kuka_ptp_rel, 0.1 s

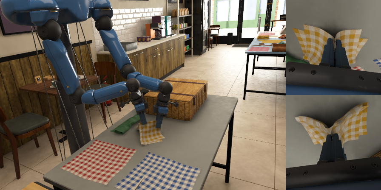R joints -22 8 99 3 -96 -17, 484 -40 891, 15 12 -98, -64 77 0, 2. L joints -18 30 58 12 -96 -122, 542 17 852, -19 -16 -97, 64 -77 0, 7. Torso joints 748. Base. Camera 1058 -974 1451, -49 80 -34, 87 49 -7

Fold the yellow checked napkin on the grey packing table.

R: PTP_REL {A1 0.02, A2 0.07, A3 0.32, A4 0.01, A5 -0.39, A6 0.00}
R: GRIP(4.6)
L: PTP_REL {A1 -0.29, A2 -0.11, A3 0.81, A4 -0.54, A5 -0.37, A6 0.42}
L: GRIP(5.1)
